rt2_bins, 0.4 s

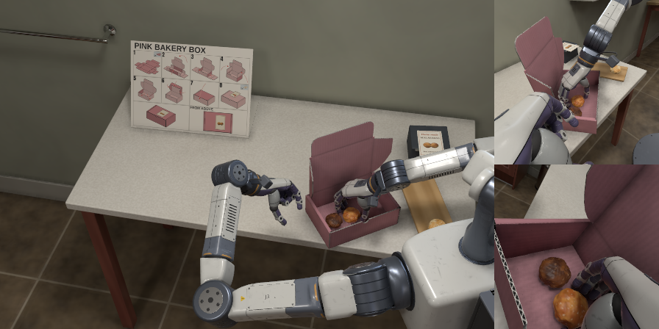R 528 78 21, -5 5 -100, 71 71 0, 57, tips 15 10 124, 21 84 125, 4 82 125, -12 80 122, -28 81 109. L 436 290 196, -40 -30 -87, -60 80 0, 34, tips 15 -13 124, 15 -80 125, 7 -43 74, -10 -40 66, -21 -39 59. Camera -640 586 1540, 69 -12 -72, -22 -97 -5

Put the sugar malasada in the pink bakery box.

0 128 128 131 128 128 128 101 129 129 128 128 126 128 128 128 128 128 129 128 128 130 128 128 128 128 128 128 128 164 128 128 128 128 128 128 128 128 128 128 128 128 128 128 128
